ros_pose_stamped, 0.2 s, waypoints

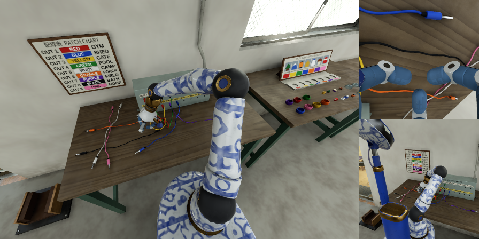R 507 187 117, 2 40 -92, -1 92 40, 21, tips 0 -18 133, 16 9 133, -16 9 133. Base. Camera 15 128 705, 63 -19 -75, -29 -96 0
pose: {position: {x: 0.5066, y: 0.1874, z: 0.1174}, orientation: {x: -0.001, y: 0.979, z: 0.205, w: 0.009}}
gripper: {position: 0.0209}
thumb: {thumb_x: 0.0000, thumb_y: -0.0184, thumb_z: 0.1327}
index: {index_x: 0.0158, index_y: 0.0094, index_z: 0.1330}
middle: {middle_x: -0.0160, middle_y: 0.0094, middle_z: 0.1327}
base: {forward: 0.0000, left: 0.0000, turn_left: 0.000}

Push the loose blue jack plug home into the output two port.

pose: {position: {x: 0.4776, y: 0.2199, z: 0.0901}, orientation: {x: -0.126, y: 0.973, z: 0.191, w: -0.016}}
gripper: {position: 0.0207}
thumb: {thumb_x: 0.0000, thumb_y: -0.0191, thumb_z: 0.1330}
index: {index_x: 0.0156, index_y: 0.0093, index_z: 0.1329}
middle: {middle_x: -0.0158, middle_y: 0.0093, middle_z: 0.1329}
base: {forward: 0.0000, left: -0.0001, turn_left: 0.000}
